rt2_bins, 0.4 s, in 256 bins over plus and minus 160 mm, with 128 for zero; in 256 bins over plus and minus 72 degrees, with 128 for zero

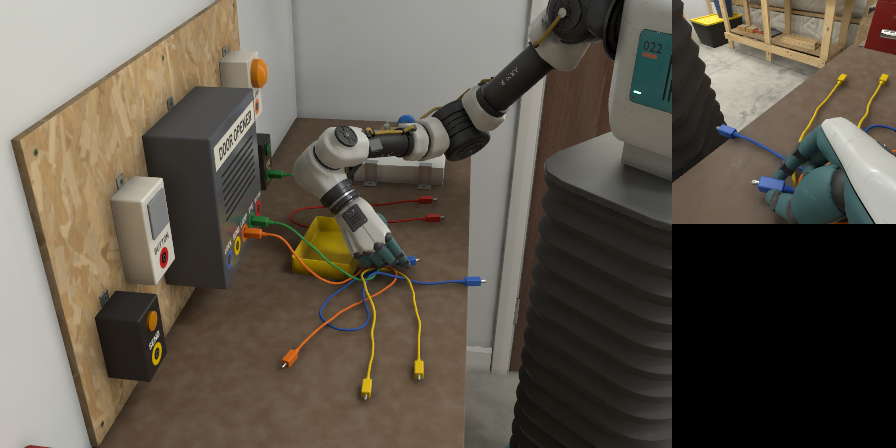R 317 -274 27, -55 25 -80, 41 91 0, 2, tips 16 34 124, 17 56 126, 6 44 64, -10 41 57, -22 41 52. Base. Camera 1027 534 700, -50 -71 -49, -81 58 -2

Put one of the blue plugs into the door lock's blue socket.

0 137 119 180 119 136 106 255 128 123 130 128 133 130 128 128 128 128 128 128 128 128 128 128 128 128
